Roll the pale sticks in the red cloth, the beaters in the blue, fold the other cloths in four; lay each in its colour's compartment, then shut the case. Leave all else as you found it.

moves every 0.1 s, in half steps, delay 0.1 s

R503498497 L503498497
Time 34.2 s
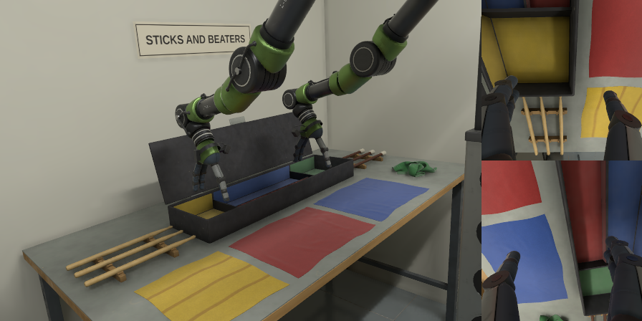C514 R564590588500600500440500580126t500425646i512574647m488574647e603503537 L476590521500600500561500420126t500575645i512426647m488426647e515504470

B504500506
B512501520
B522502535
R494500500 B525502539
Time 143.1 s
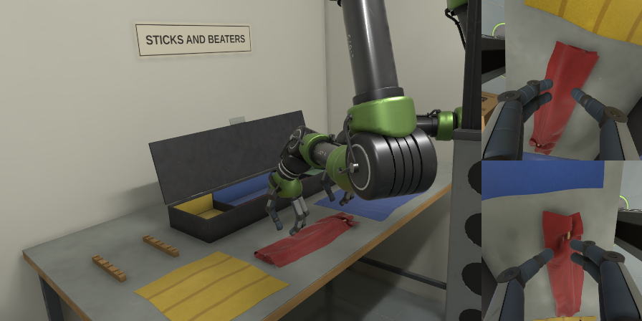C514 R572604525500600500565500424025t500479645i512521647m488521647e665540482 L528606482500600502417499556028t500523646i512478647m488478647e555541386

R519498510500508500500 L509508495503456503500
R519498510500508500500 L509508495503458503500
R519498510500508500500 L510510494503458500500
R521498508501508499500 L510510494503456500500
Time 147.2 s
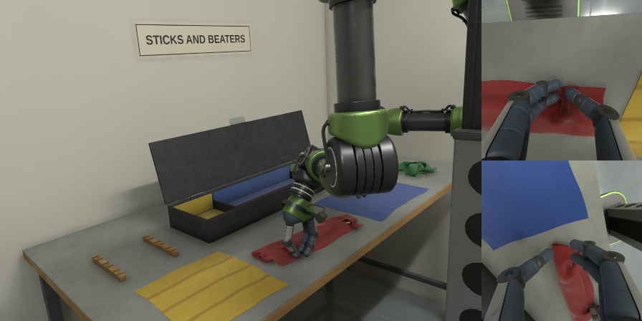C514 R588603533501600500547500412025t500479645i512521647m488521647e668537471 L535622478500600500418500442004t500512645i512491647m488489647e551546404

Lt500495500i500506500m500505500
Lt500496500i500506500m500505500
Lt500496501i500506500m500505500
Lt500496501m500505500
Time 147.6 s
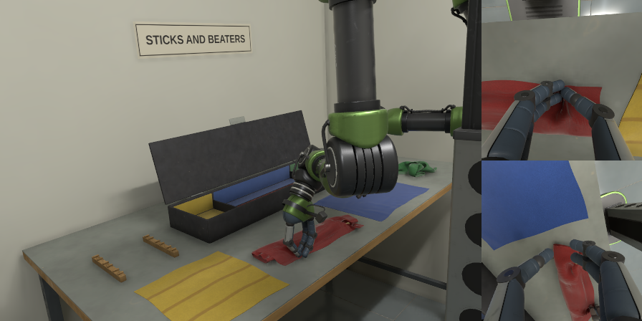C514 R588603533501600500547500412025t500479645i512521647m488521647e668537471 L535622478500600500418500442000t500507645i512496647m488494647e551546404

Lt500495500m500506500
L500506497t500494497i500506497m500506497
R500500500 Lt500483490i500515492m500515492
Lt500474483i500523487m500523487
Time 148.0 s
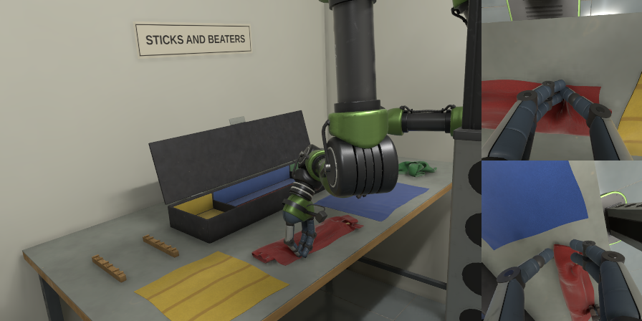C514 R588603533501600500547500412025t500479645i512521647m488521647e668537471 L535621478500600501418500442000t500505645i512498647m488496647e551546404

Lt500472481i500524486m500525486
Lt500474483
hold
hold
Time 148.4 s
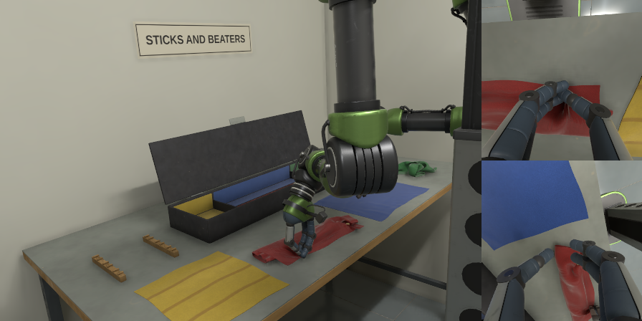C514 R588603533501600500547500412025t500479645i512521647m488521647e667537471 L535622478500600501418500443000t500501643i512502646m488498646e551546404

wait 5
L500500497
L499494499500502500500
L500486500501506501500
L499478501503508503500t500478485m500520488
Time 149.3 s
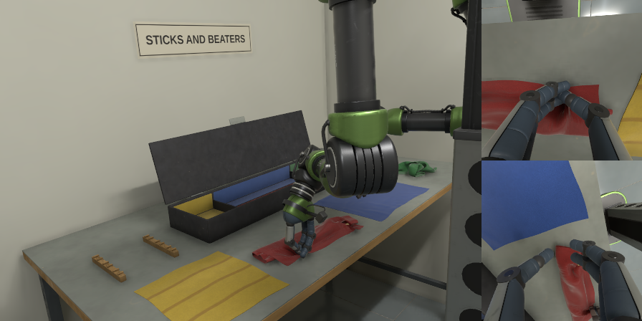C514 R588603533501600500547500412025t500479645i512521647m488521647e667537471 L535621478500600501418500443000t500499642i512504645m488500645e551546404

L498474504503512503500
L497472508503514503500
L495470515503520503500
L492470521501522504500
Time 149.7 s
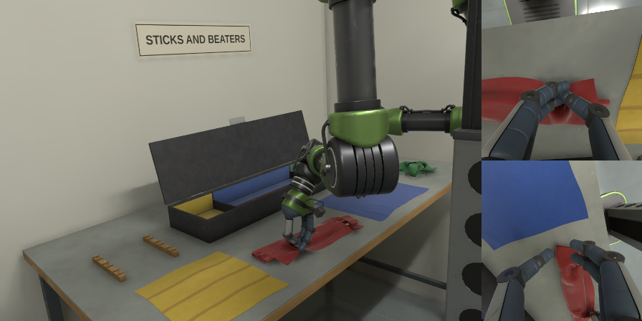C514 R588603533501600500547500412025t500479645i512521647m488521647e667537471 L534617479499600502414500449000t500499642i512504645m488500645e551546402

L489470523501526504500
L488472526501528504500
L487472528503528503500
L487472528503528503500i500518489
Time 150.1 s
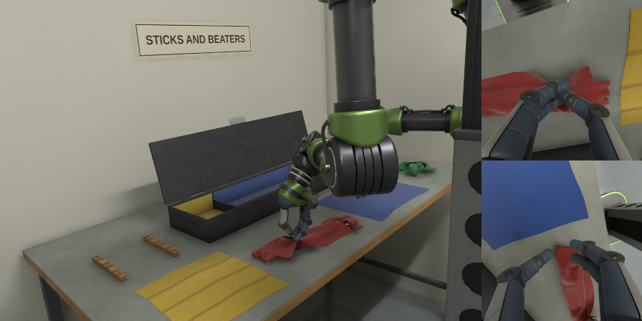C514 R588603533501600500547500412025t500479645i512521647m488521647e667537471 L532612483497600503407498463000t500499642i512504645m488500645e551546403

L487472528503528503500
L487472525501528504500
L490476522500524503500
L491480516501518501500
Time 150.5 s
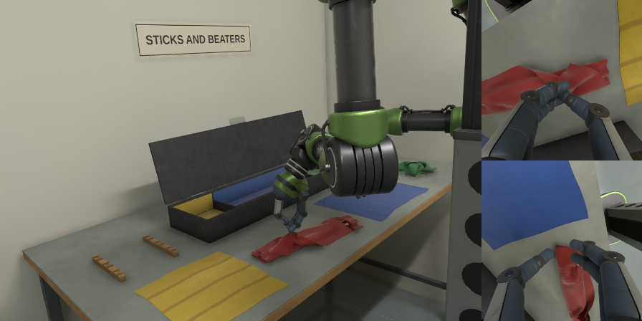C514 R588603533501600500547500412025t500479645i512521647m488521647e667537471 L530607488496600505402497479000t500499642i512504645m488501645e551546403

L495490510501512501500
hold
L500498500t500506503i500492502m500495501
hold
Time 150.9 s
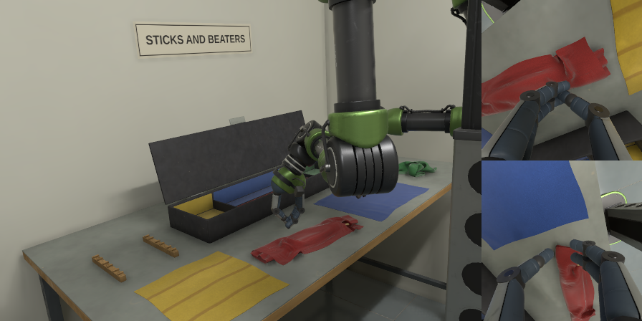C514 R588603533501600500547500412025t500479645i512521647m488521647e667537471 L529605490495600505401496486000t500500643i512503645m488500646e551546404

hold
Lt500499500i500500499m500503499
Lt500498499i500502499m500505498
Lt500501500i500499500m500503499
Lt500505501i500496501m500499500
Lt500506501
Lt500505501
Lt500503501i500497501m500501500
L500500500500498500500t500504501i500496501m500499500
L500502497500494500500t500508502i500492502m500495501
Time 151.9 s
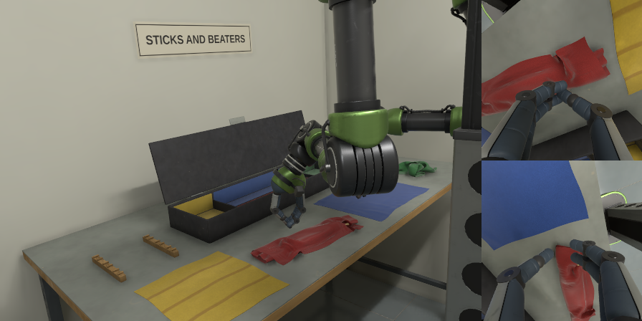C514 R588603533501600500547500412025t500479645i512521647m488521647e667537471 L529605490495600505401496485000t500501642i512500645m488497646e551546403

L499504496500486500500t500517502i500483502m500487501
L498508491501476499500t500524503i500479503m500481502
L495512488501468499500i500479502m500483501
L495514486501464499500i500488501m500490500
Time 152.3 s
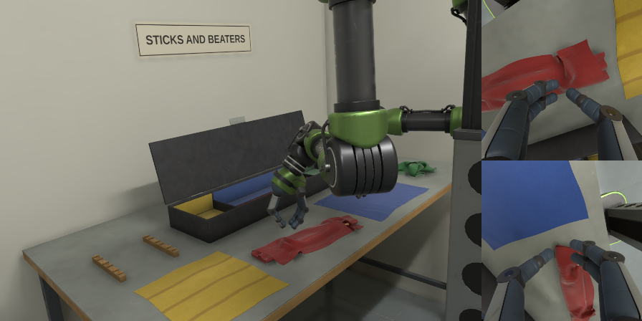C514 R588603533501600500547500412025t500479645i512521647m488521647e667537471 L529606489495600505403497476018t500519645i512484647m488484647e551546404

L495514486503462500500t500503500i500495500
L497514487504460499500m500499499
L495518486504460499500t500499500i500501499
L497520487506462500500
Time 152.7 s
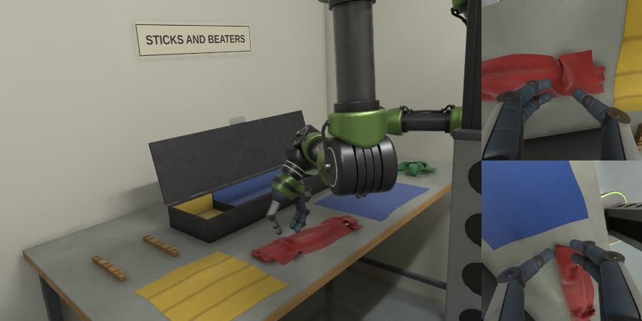C514 R588603533501600500547500412025t500479645i512521647m488521647e667537471 L528609487494600506412498452031t500525645i512477647m488477647e552546406

L497522487507466502500t500499500m500501500
L499524490505474503500
L499524493505480503500t500499500
L500522494504486502500i500501500
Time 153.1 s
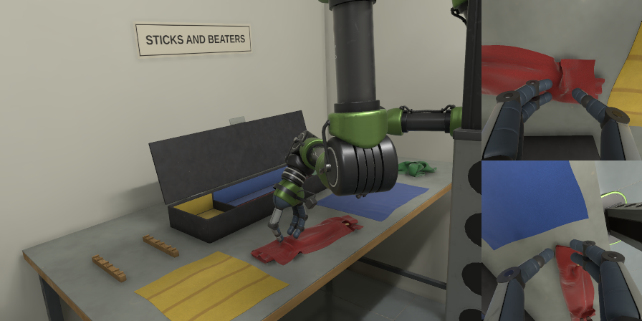C514 R588603533501600500547500412025t500479645i512521647m488521647e667537471 L527613485492599509422499438029t500524645i512477647m488478647e552546406

L500518497504490502500t500499501
L500516497
L500516497
L501514499500498500500t500499500
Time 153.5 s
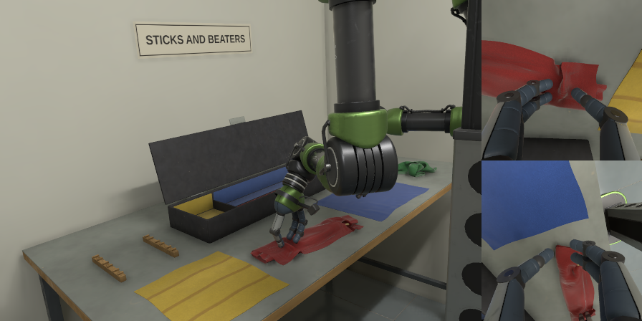C514 R588603533501600500547500412025t500479645i512521647m488521647e667537471 L527616485490599510425499434028t500523646i512478647m488478647e552546406

L500510500
hold
hold
hold
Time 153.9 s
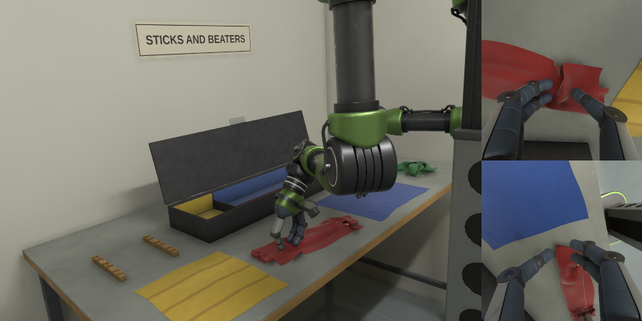C514 R588603533501600500547500412025t500479645i512521647m488521647e667537471 L527618485490599510425499434027t500523646i512478647m488478647e552546407

Lt500496500i500503500m500503500
Lt500495500i500505500m500505500
Lt500495500m500505500
Lt500495500i500505500m500505500
Lt500495500i500505500m500505500
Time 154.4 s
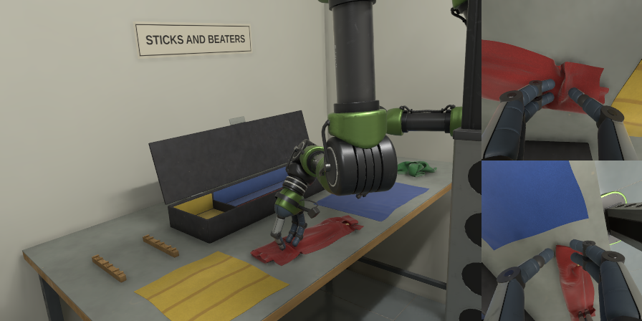C514 R588603533501600500547500412025t500479645i512521647m488521647e667537471 L527618485490599510425499434018t500518646i512482647m488482647e552546407

Lt500495500i500505500m500505500
Lt500495500i500505500m500505500
Lt500495500i500505500m500505500
Lt500495500i500505500m500505500
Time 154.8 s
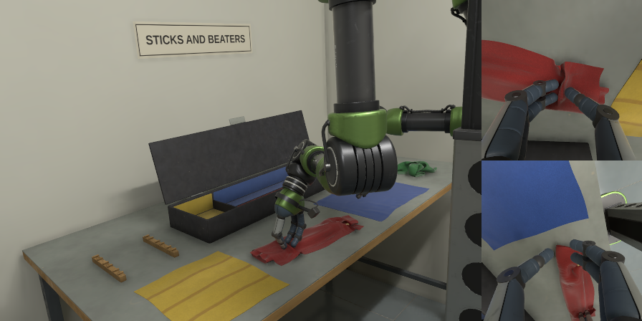C514 R588603533501600500547500412025t500479645i512521647m488521647e667537471 L527618485490599510425499434007t500512646i512488647m488488647e552546407

Lt500495500i500505500m500506500
Lt500495500i500505500m500506500
Lt500495500i500505500m500506500
Lt500494500i500505500m500507500
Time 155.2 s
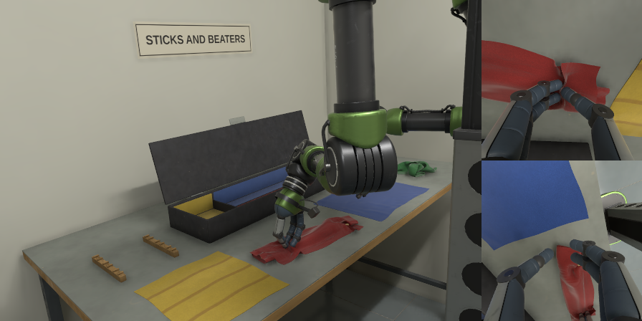C514 R588603533501600500547500412025t500479645i512521647m488521647e667537471 L527618485490599510425499434000t500507646i512493647m488492647e552546407

Li500506499m500507499
Lt500493496i500506497m500507497
Lt500481489i500516492m500516492
Lt500471482i500524487m500524487
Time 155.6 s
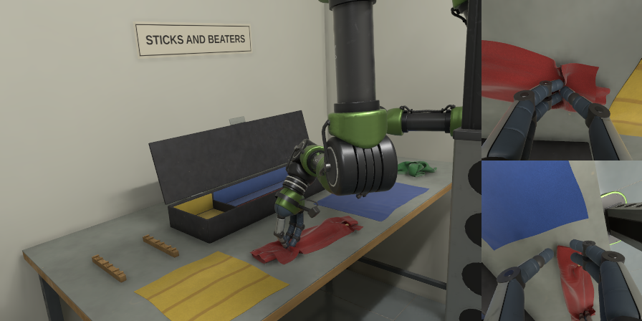C514 R588603533501600500547500412025t500479645i512521647m488521647e667537471 L527618485490599510425499434000t500506647i512494648m488495648e552546407

Lt500469479i500526486m500526485
hold
Lt500470480
hold
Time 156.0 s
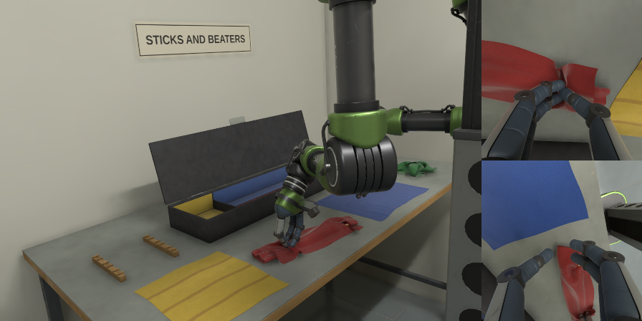C514 R588603533501600500547500412025t500479645i512521647m488521647e667537471 L527618485490599510425499434000t500504646i512495647m488495647e552546407

hold
hold
hold
hold
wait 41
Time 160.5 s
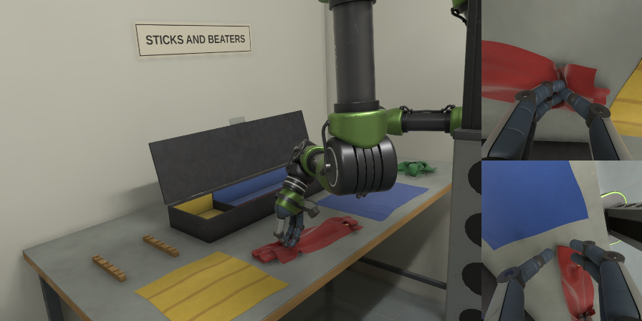C514 R588603533501600500547500412025t500479645i512521647m488521647e667537471 L527618485490599510425499434000t500504645i512496647m488495647e552546407

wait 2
L500496500500504500500
L501492501501506501500
L501486504501510501500
L500480506500514503500
L498474510500518503500
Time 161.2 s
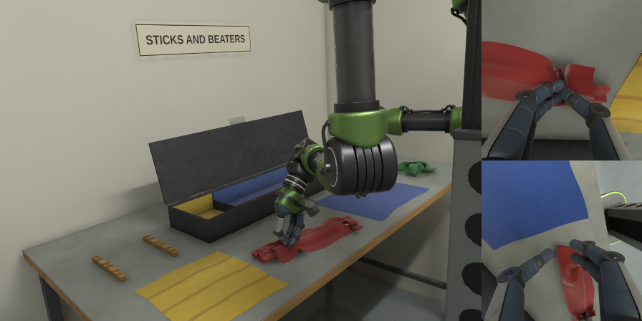C514 R588603533501600500547500412025t500479645i512521647m488521647e667537471 L527616486490599511422499438000t500504645i512496647m488495647e552546406

L498474513498520504500
L493474517500522506500
L492474521500526506500
L490474522500528506500
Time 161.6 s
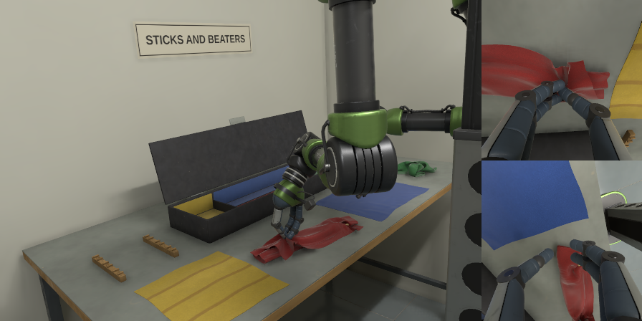C514 R588603533501600500547500412025t500479645i512521647m488521647e667537471 L526612488489599511416497446000t500504645i512496647m488495647e551546406

L490476522498528504500
L493480519498522504500
L495484515500518503500
L497490508
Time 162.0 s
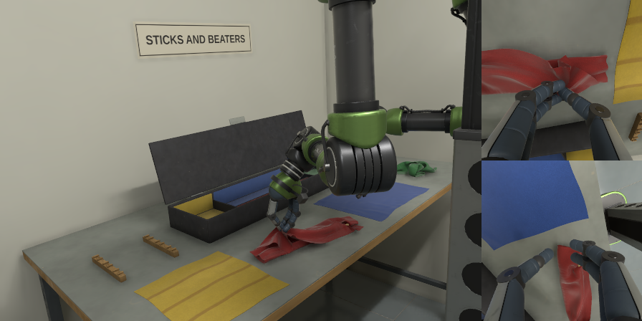C514 R588603533501600500547500412025t500479645i512521647m488521647e667537471 L525608491489599512409494460000t500504645i512496647m488495647e551546406

hold
hold
hold
hold
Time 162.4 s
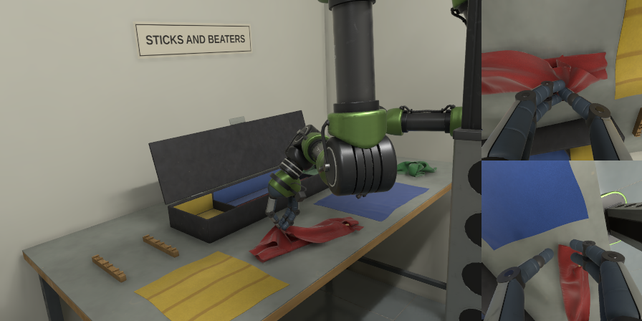C514 R588603533501600500547500412025t500479645i512521647m488521647e667537471 L524607492488599512407494463000t500504645i512496647m488495647e551546406

hold
hold
hold
hold
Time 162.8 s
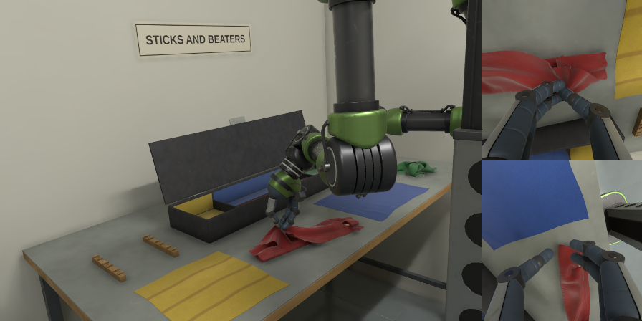C514 R588603533501600500547500412025t500479645i512521647m488521647e667537471 L524607492488599513407494463000t500504645i512496647m488495647e551546406

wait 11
L498500507499504501500
L496500514497510500500
L493502525496516498500
L491502532495520497500
L489504536493522498500
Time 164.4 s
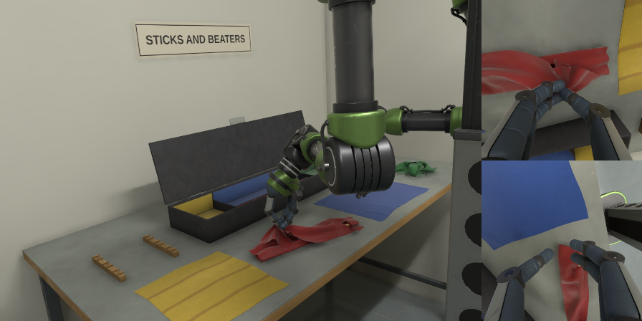C514 R588603533501600500547500412025t500479645i512521647m488521647e667537471 L523608496490599511405494470000t500504645i512496647m488495647e551546409

L489504539493522498500
L489508536493522498500
L489508536495520497500
L491512532493518495500
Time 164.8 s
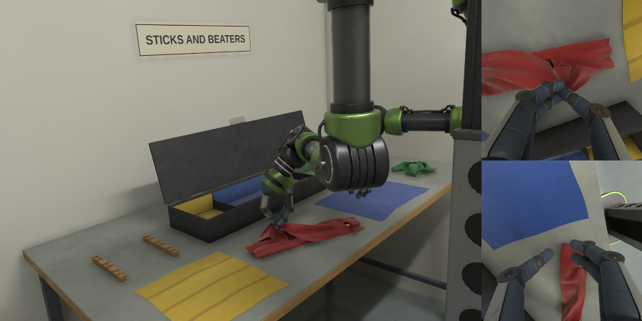C514 R588603533501600500547500412025t500479645i512521647m488521647e667537471 L522609502493599508402494483000t500504645i512496647m488495648e551547415

L491514532495516497500
L493520528495514497500
L493520528495512497500
L493522525495512494500
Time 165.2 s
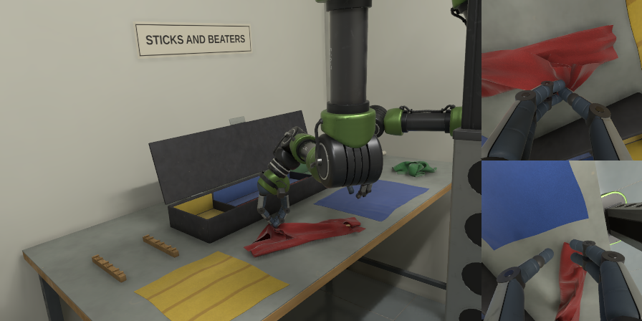C514 R588603533501600500547500412025t500479645i512521647m488521647e667537471 L520612508496600504400496492000t500504645i512496647m488495648e550547422

L493520525496512496500
L493522525496512496500
L494520527495512497500
L496518522495510497500
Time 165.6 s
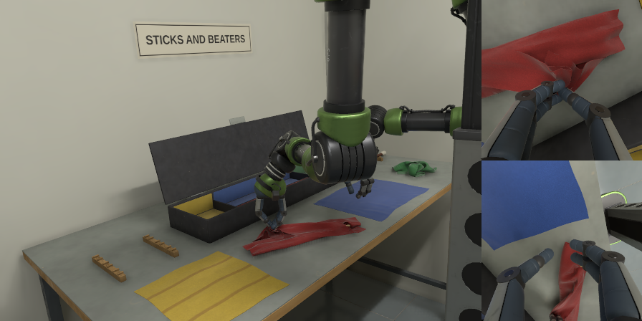C514 R588603533501600500547500412025t500479645i512521647m488521647e667537471 L519616512498600502400498498000t500504645i512496647m488495648e550547426

L496512517497508497500
L497508508
L498502504
hold
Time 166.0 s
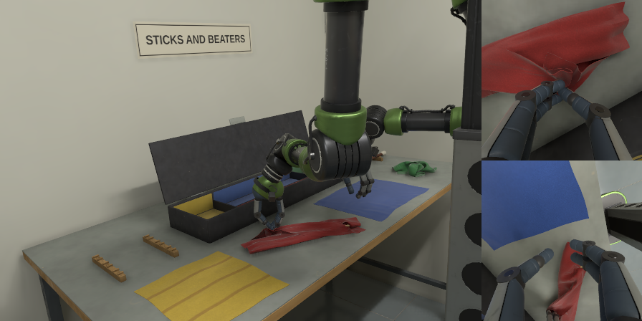C514 R588603533501600500547500412025t500479645i512521647m488521647e667537471 L518618515500600500400500503000t500504645i512496647m488495648e549546430

hold
hold
hold
hold
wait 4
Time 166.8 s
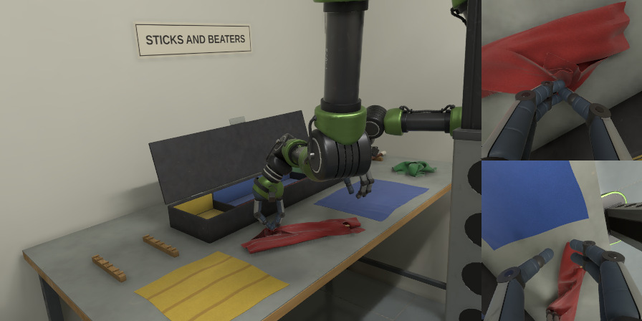C514 R588603533501600500547500412025t500479645i512521647m488521647e667537471 L518618515500600500400500503000t500504645i512496647m488495648e549546430

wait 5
Lt500473482i500522487m500524486
Lt500487491i500509493m500511493
Lt500508498i500492498m500493498
Lt500518500i500485499m500486499
Lt500520502i500482501m500482500
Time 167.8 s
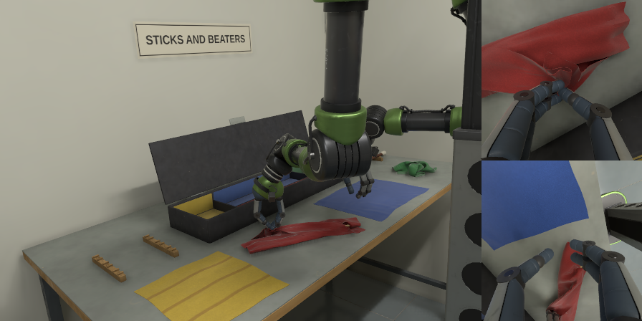C514 R588603533501600500547500412025t500479645i512521647m488521647e667537471 L518618515500600500400500503000t500506643i512493645m488493646e549546430

Lt500515502m500486501
Lt500505501i500494501m500494501
hold
Lt500499500m500501500
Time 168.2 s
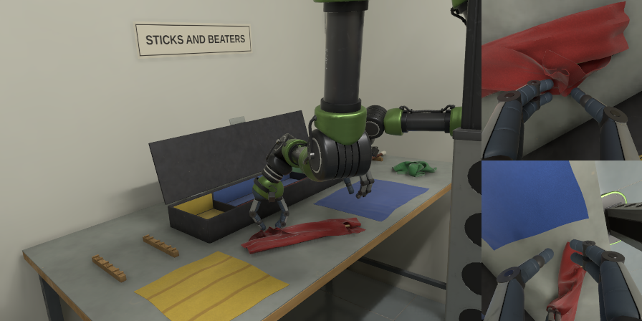C514 R588603533501600500547500412025t500479645i512521647m488521647e667537471 L518618515500600500400500503027t500522646i512478647m488479647e549546430

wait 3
L500498497
L500492497500502500500
L497484497500504500500
L497476497500506500500
L496470496500508500500
L494466490500516500500
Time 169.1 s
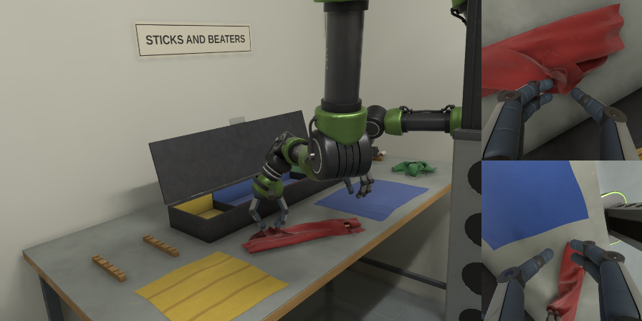C514 R588603533501600500547500412025t500479645i512521647m488521647e667537471 L518615514500600500400500505027t500522646i512478647m488479647e549546429

L491468484500524500500
L490474477500532500500
L487482474500538500500
L488486471500540500500
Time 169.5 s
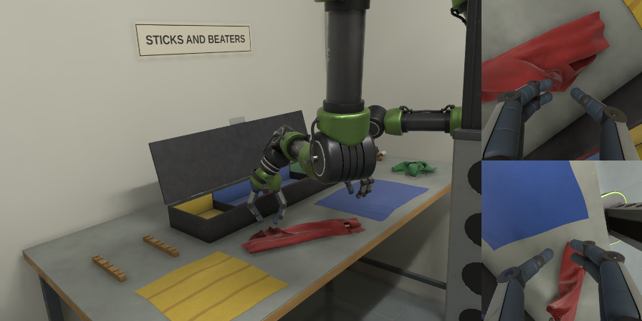C514 R588603533501600500547500412025t500479645i512521647m488521647e667537471 L516610512500600500402500519027t500522646i512478647m488479647e550547423

L488488471500542500500
L488490471500542500500
L488490471501542501500
L488490471501542501500
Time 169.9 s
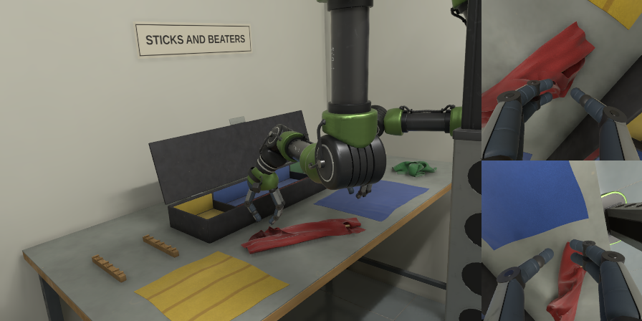C514 R588603533501600500547500412025t500479645i512521647m488521647e667537471 L515609508501600499408501540027t500522646i512478647m488479647e551547417

L488490468501540501500
L486488469500540500500
L488488471500540500500
L488490471500542500500
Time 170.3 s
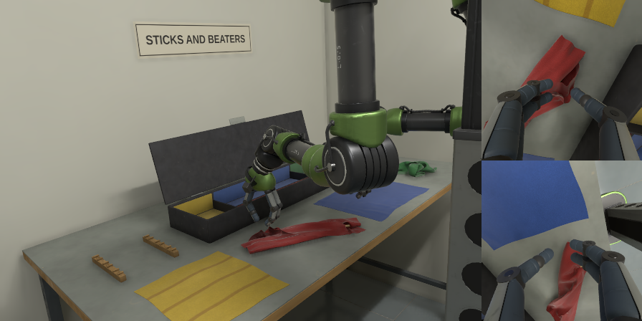C514 R588603533501600500547500412025t500479645i512521647m488521647e667537471 L512607503500600500421500561027t500522646i512478647m488479647e554547410

L488490471500542500500
L488490471500540500500
L491490478500534500500
L495494486
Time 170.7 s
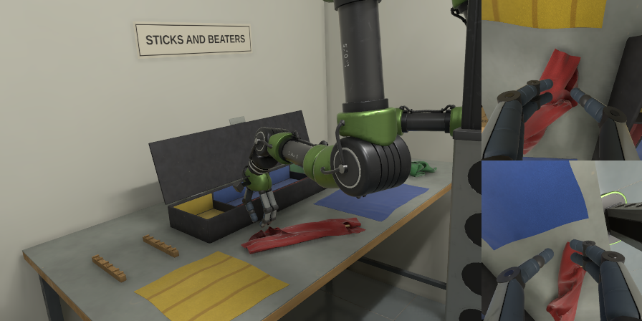C514 R588603533501600500547500412025t500479645i512521647m488521647e667537471 L510605498500600499438501579027t500522646i512478647m488479647e557546406

hold
L500500497500502500500
hold
hold
R500500497501506501500t500499501i500501500
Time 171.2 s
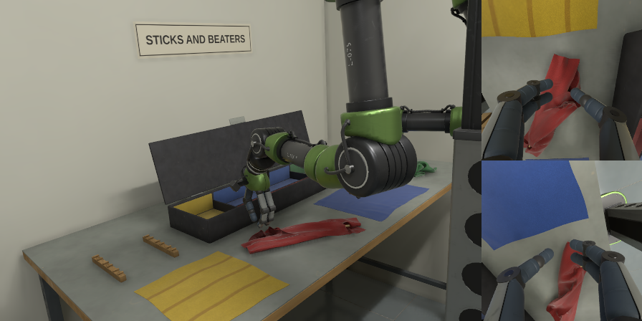C514 R588603533501600500547500412025t500479645i512521647m488521647e667537471 L509605496500600500446500584027t500522646i512478647m488479647e558546405

R502502496500514503500
R503506492500526503500
R506508492500536503500
R505508490501540501500
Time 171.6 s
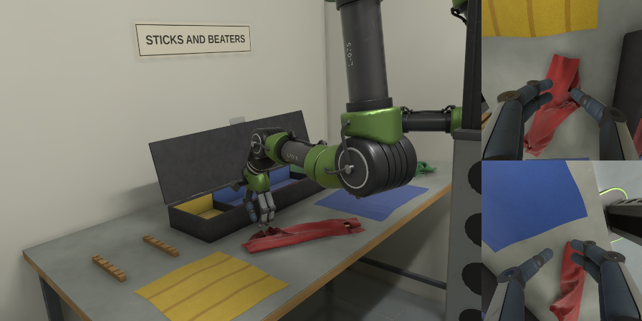C514 R588603532499600500541500409026t500478646i512521647m488521647e668537471 L509605496500600499446500584027t500522646i512478647m488479647e558546405

R503508492501542501500
R503508492501542501500
R505508490500542503500
R505508490501542504500
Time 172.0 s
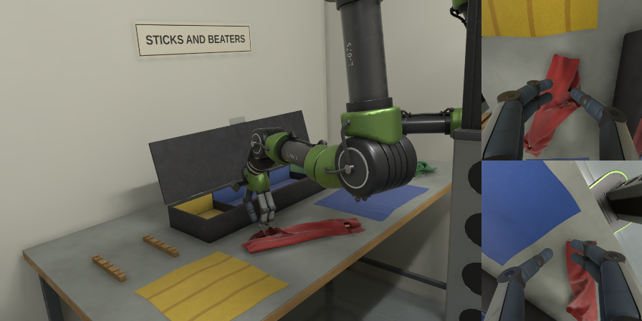C514 R589605531498600501514501401026t500478646i512521647m488521647e669537476 L509605496500600499446500584027t500522646i512478647m488479647e558546405

R504508489500542503500
R505508490501542501500
R503508492501542501500
R505508490501542501500
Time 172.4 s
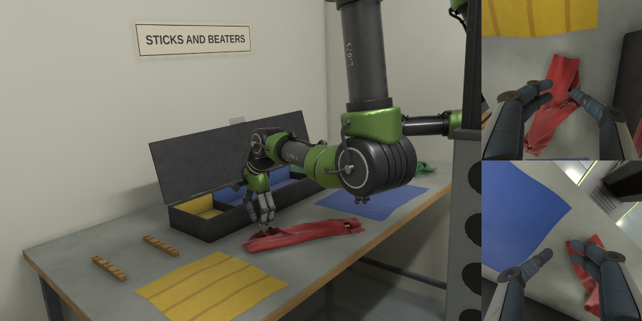C514 R589606529496600502489502401026t500478646i512521647m488521647e668538480 L509605496500600499446500584027t500522646i512478647m488479647e558546405

R504510489500542503500
R504508489500542503500
R504508489500542503500
R505508490500542503500
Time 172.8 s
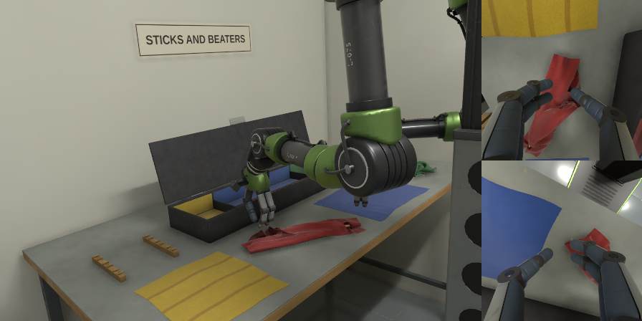C514 R590608528495600504464502407026t500478646i512521647m488521647e667539482 L509605496500600499446500584027t500522646i512478647m488479647e558546405

R505510490500540503500
R503508492501534501500
R502504493500526500500
R502502496500516500500
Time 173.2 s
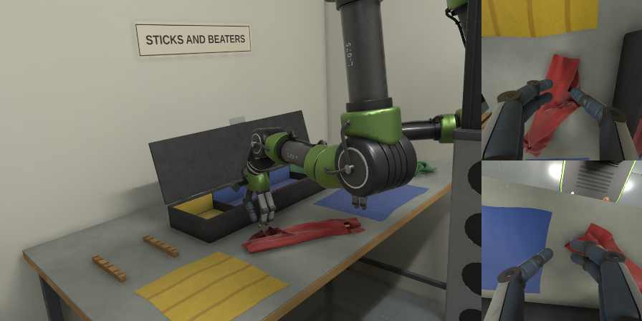C514 R590610526495600505444501417026t500478646i512521647m488521647e665540484 L509605496500600499446500584027t500522646i512478647m488479647e558546405

hold
hold
hold
R498502491500504500500t500505500i500495500m500495500
